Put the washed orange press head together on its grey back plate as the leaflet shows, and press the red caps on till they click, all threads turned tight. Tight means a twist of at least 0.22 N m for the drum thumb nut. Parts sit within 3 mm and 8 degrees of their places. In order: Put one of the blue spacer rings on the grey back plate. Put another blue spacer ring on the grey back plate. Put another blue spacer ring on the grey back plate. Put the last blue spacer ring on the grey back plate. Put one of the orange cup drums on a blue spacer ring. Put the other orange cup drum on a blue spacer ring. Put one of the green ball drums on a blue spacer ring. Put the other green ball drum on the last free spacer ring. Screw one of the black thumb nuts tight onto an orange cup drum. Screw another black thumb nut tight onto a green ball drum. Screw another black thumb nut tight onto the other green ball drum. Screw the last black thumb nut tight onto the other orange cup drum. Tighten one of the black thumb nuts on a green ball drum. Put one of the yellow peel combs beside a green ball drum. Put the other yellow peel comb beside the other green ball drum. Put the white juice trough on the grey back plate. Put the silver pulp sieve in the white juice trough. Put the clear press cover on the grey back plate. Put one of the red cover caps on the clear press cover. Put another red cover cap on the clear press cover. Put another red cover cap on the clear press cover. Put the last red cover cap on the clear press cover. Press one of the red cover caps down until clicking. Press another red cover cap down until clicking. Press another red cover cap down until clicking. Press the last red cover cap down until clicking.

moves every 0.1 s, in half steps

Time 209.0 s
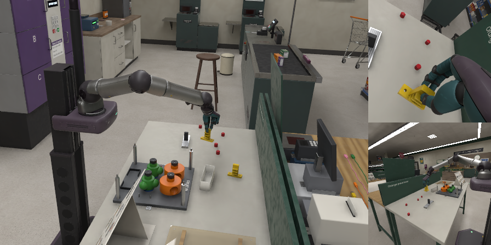C524 R540697682501600499542501591007t515533624i523557625m505555625r490542556l478542551e456614620

R380514424502434504500
R380516424501458503500
R380516424501478503500
R380516424e410488423
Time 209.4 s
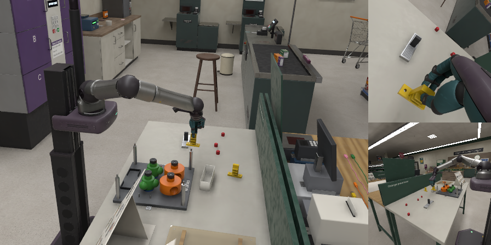C524 R517700668501600500512500599007t515533624i523557625m505555625r490542556l478542551e445616606

R380518424
R382520425
R383520426
R383520426
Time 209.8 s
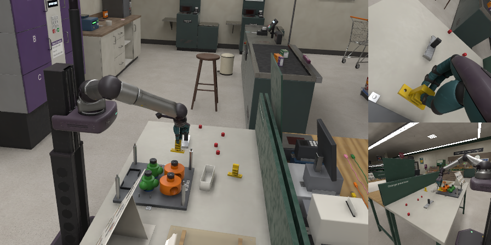C524 R497704655500600500512500599007t515533624i523557625m505555625r490542556l478542551e428614594

R385522427
R387524431
R398526437
R413528446
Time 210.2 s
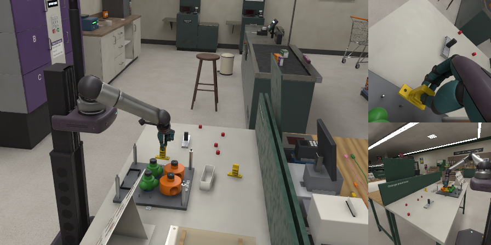C524 R479708643500600500512500599007t515533624i523557625m505555625r490542556l478542551e410612587

R440532463t500521493m500488494r500501500
R464534479
R483526493
hold
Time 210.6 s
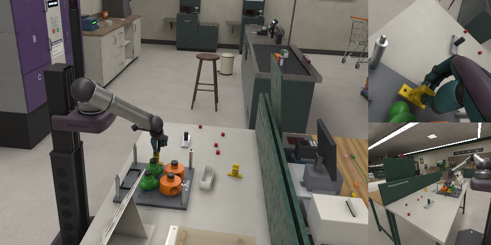C524 R473713639500600500512500599007t515533624i523556625m506555625r490543556l478542551e404614585

hold
Ri499491497
hold
hold
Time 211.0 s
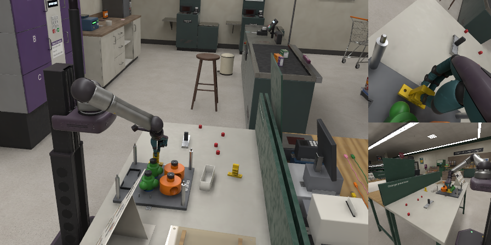C524 R473713639500600500512500599007t515533624i524556625m506555625r490543556l478542551e404614585

hold
hold
R498498503
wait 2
R497502505499496497500
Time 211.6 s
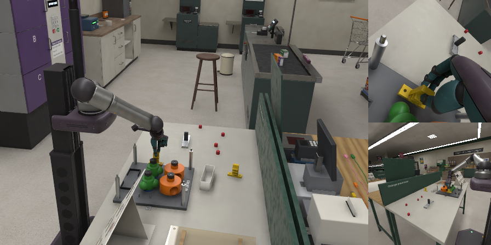C524 R473713640500600500512500599007t515533624i524556625m506555625r490543556l478542551e404614585

R496506507500494496500
R495512509
R497516505e500522493
R498518503501498498500e501522494
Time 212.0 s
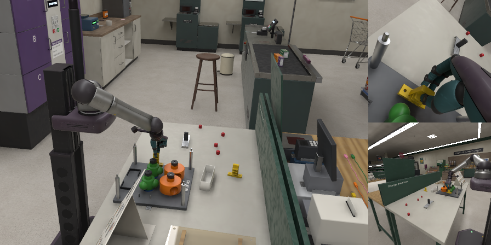C524 R473715641501600500509500600007t515533624i524556625m506555625r490543556l478542551e404616585

R499518502
R497516501
R497516501
R497514501
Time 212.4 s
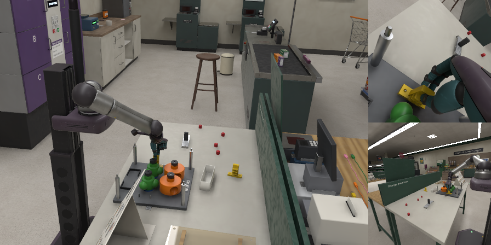C524 R473719641502600501508499600007t515533624i524556625m506555625r490543556l478542551e405619584

R499512502
hold
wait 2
Rt500511497i499496499m500493497
R497498501t501500500i500499500m500499500
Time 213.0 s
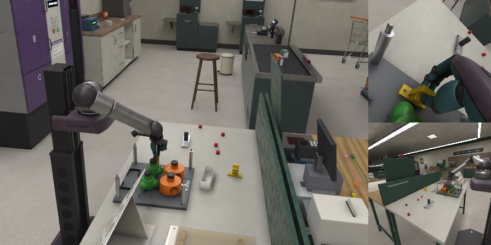C524 R473720641502600501508499600008t515532625i524556625m507555626r490543556l478542551e405620584

Rt500498500i500502500m500502500
R497496501t500496500i500504500m500504500
R499480502t500491499i501512500m500513499r500499502l500499501
R503460499t500488499i500514500m500516499r500498504l500499504
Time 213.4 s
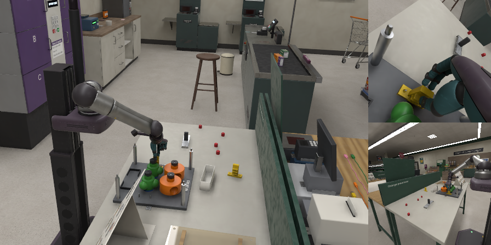C524 R473718641502600501508499600023t515526624i524564625m507564625r490542557l478541552e405619584

R513434494499502497500t500493500m500512500r500499503l500499503
R528420488499504495500t500498500m500505500r500499506l501499505
R556422475499506490500r500499505
R581436463499508486500r500499505l500500503
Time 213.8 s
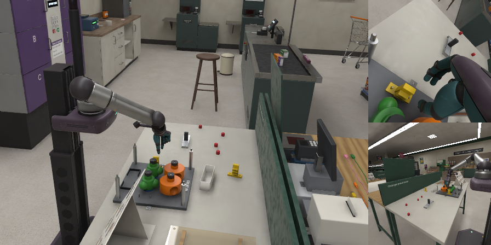C524 R477707638505600500510500599036t515521624i524572625m507572625r490540563l479540557e403613586

R604460451498508483500r500500502l500500502
R615482448498510483500r500500502
R619500449497510482500
R620510451497510482500l501500501e560550500
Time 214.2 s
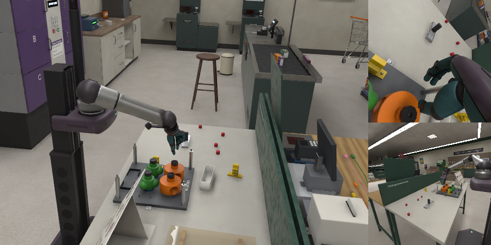C524 R499703628515599498516499599035t515521624i524572625m507572625r490540566l478540559e409616586

R622514459495508481500
R625516468495508481500l500499501
R628516481495510481500
R630516491495510481500
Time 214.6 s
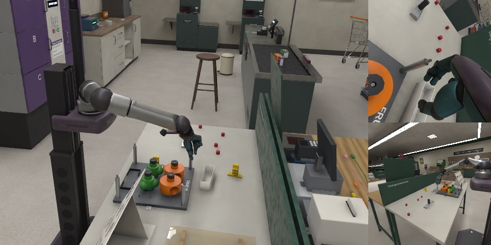C524 R518705623524597495520500598035t515521624i524572625m507572625r490540566l478539560e421624587

R629516505495510481500
R629516516495510481500
R626516529495510481500
R627516536495510481500
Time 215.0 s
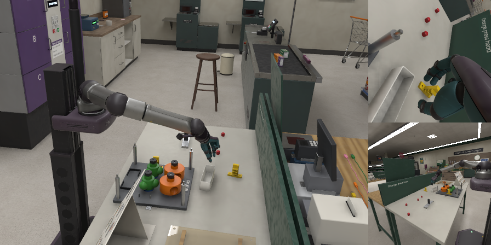C524 R544708625535593491527500596035t515521624i524572625m507572625r490540566l478539560e436631594

R624516541495508481500
R622518545494508483500
R613520544495508485500
R600524539495506488500
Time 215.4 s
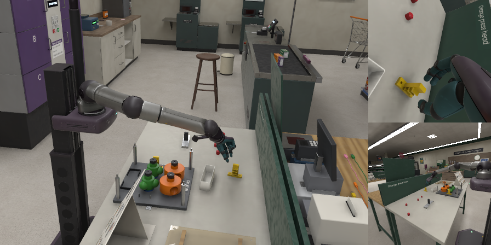C524 R565712631542590486531500595035t515521624i524572625m507572625r490540566l478539560e451639605

R574530528
R547534518
R522526510
hold
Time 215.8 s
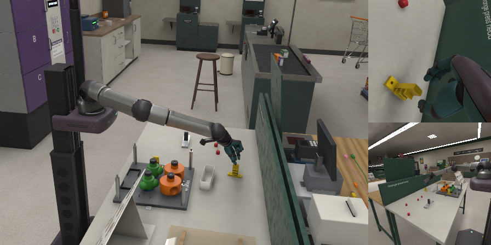C524 R573717634544589485532500595035t515521624i524572625m507572625r490540566l478539560e459646615

hold
hold
hold
R498512499t500505500i500495500m500496500
R497526501
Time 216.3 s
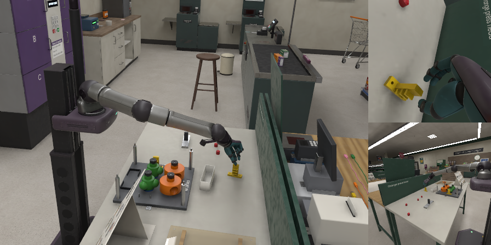C524 R573718634544588485532500595031t515524624i524570625m507570625r490540566l478539560e459647615

R497534501i500495500m500496500
R497532501t500504500i500495500m500496500
R497522501t500504500i500495500m500496500
R497512501i500495500m500496500
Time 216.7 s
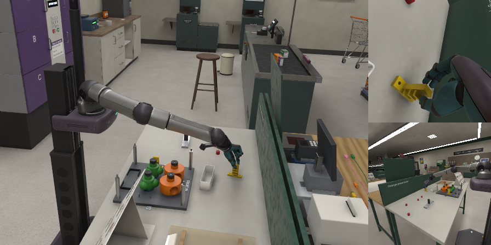C524 R573723634544588485532500595020t515529624i524563625m507565625r490540566l478539560e460650616

Rt500504500i500495500m500495500
Rt500504500i500495500m500496500
Rt500504500i500495500m500495500
Rt500504500i500494500m500495500
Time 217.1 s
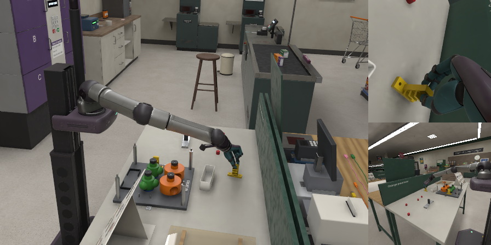C524 R573724634544588485532500595011t515532624i524558626m507560625r490540566l478539560e460651616

Rt500499500i500499500m500495500
Rm500498500
Rt501509497i499495498m499498498r500500499l501500499
Rt502519494i498491497m499495497r500500497l501500497
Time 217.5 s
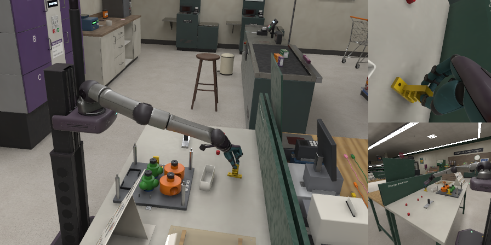C524 R573724634544588485532500595010t515532624i524557626m507557625r490540566l478539560e460651616

R497490501t502524492i497488496m499492496e498504499
R497476498t502522493r500500497l501500497
R488458489500504500500t502520493i497488495m500491496r500500497l501501497
R474446473500512500500r500500497
